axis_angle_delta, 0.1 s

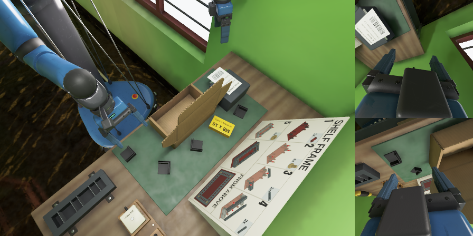R 488 -286 113, 51 -4 -86, 36 92 17, 94. L 592 218 168, 19 -3 -98, -54 83 -13, 94. Base. Camera 728 -437 730, -19 39 -90, 89 45 1

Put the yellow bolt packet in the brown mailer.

right position: 0.3 0.0 -0.2; rotation: 0.21 0.98 0.01 0.2
left position: 0.3 0.0 -0.2; rotation: 0.22 0.98 0.03 0.2
base: 1.8 0.0 -1.9
